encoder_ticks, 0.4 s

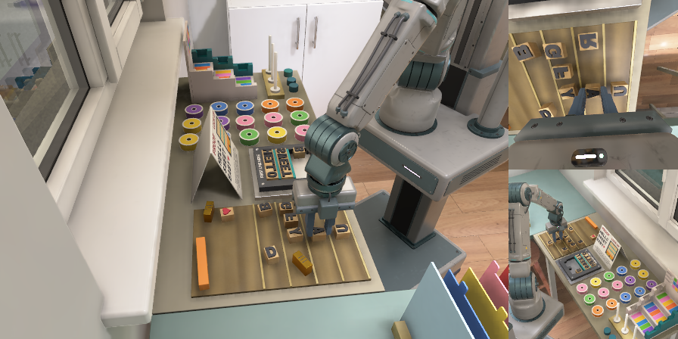R joints -40 34 -24 110 20 40 -59, 509 173 28, 0 0 -100, -90 44 0, 27. Torso joints 453. Base. Camera 883 545 633, -39 -65 -65, -85 53 -2
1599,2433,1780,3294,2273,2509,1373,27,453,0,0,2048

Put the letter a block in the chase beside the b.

1581,2415,1758,3290,2270,2534,1380,19,454,0,0,2048
